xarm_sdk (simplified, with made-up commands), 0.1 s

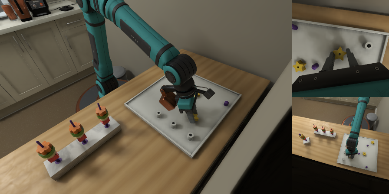R 774 68 38, 30 16 -94, 46 -89 0, 37. Camera 974 -306 540, -58 42 -70, 63 77 -6
arm.set_servo_cartesian([774.1, 68.1, 37.8, 179.9, -19.9, 27.7])
arm.set_gripper_position(283)

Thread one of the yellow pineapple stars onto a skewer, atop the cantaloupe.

arm.set_servo_cartesian([767.8, 53.8, 85.6, 179.9, -19.9, 26.2])
arm.set_gripper_position(271)
